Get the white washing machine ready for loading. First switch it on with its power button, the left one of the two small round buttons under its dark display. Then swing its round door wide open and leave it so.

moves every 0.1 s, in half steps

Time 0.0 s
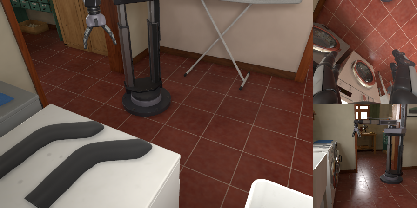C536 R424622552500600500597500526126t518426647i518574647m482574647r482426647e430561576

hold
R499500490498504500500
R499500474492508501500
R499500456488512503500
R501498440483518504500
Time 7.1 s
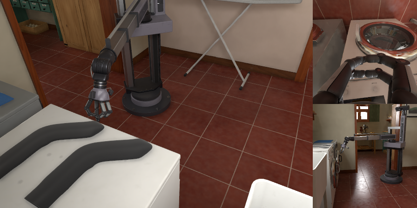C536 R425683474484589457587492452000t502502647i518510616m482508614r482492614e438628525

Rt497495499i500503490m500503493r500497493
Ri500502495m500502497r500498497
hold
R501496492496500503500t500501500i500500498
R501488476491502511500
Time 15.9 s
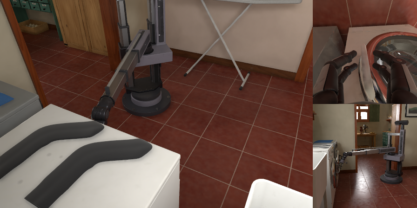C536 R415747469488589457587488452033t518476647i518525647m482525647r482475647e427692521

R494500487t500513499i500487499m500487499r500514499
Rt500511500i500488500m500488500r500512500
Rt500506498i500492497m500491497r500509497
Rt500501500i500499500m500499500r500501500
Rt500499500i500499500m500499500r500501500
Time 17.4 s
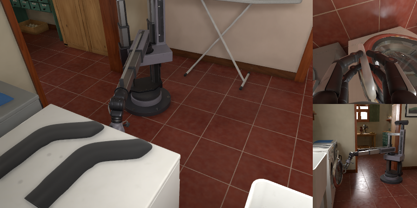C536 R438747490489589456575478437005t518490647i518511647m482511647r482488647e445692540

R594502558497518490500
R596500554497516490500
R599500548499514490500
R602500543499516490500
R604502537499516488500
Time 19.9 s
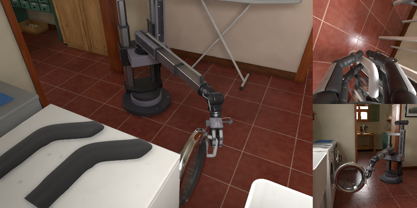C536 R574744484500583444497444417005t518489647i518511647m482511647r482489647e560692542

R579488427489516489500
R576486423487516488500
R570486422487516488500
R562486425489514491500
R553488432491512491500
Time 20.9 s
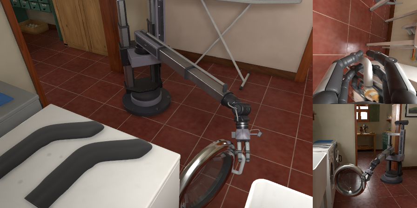C536 R599738455499574433473435429005t518489647i518511647m482511647r482489647e587692518

hold
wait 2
R500500498t500495500i500505500m500505500r500495500
R502498498t500489500i500511500m500510500r500489500
Rt500485500i500516500m500515500r500484500
R506498501498500500500t500483500i500518500m500517500r500482500
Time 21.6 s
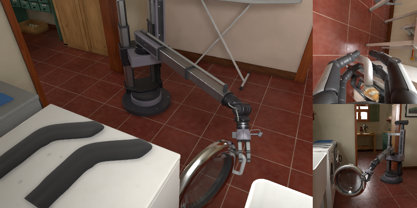C536 R599738455499574433473435429025t518479647i518520647m482520647r482480647e588692518

R512494499496500498500t500483500i500518500m500518500r500482500
R524490499492500497500t500482500i500518500m500519500r500482500
R540484501489498495500t500482500i500518500m500519500r500482500
R556480505487496494500t500485500i500517500m500517500r500483500
R572486523491496495500m500511499
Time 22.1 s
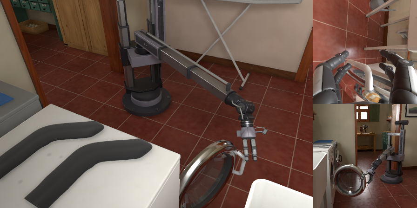C536 R607735455502569427471431434080t518451647i518547647m482548647r482453647e593692521

R582500542500496498500
R579518564512496501500
R563534576524496505500
R552538587528494505500
R545536594528492503500
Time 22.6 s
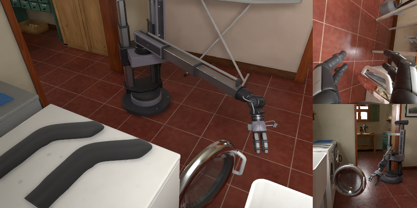C536 R625740472504577436475439425089t518448647i518553647m482553646r482447647e609692532

R534530599524490501500
R528524602522488499500
R519520595518486498500
R512516580516488498500
R506512563512490497500
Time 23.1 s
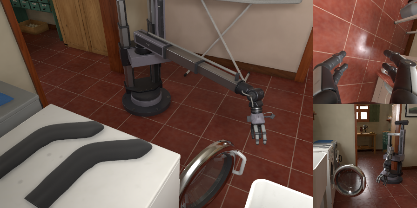C536 R632746498509587452484454413089t518448647i518553647m482553646r482447647e611692547

R503508543510494497500
R501506522506496499500
hold
R500500500
hold
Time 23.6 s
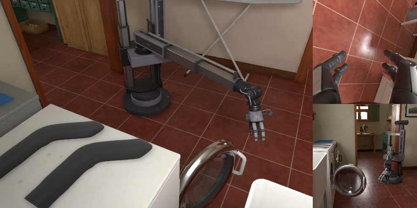C536 R632747504512589456487458410089t518448647i518553647m482553646r482447647e610692551

hold
hold
hold
hold
hold
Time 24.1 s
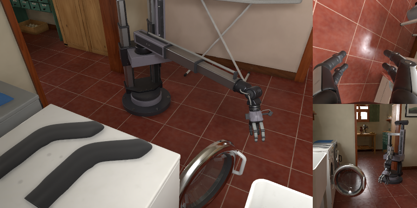C536 R632747504512589456487458410089t518448647i518553647m482553646r482447647e610692551

done
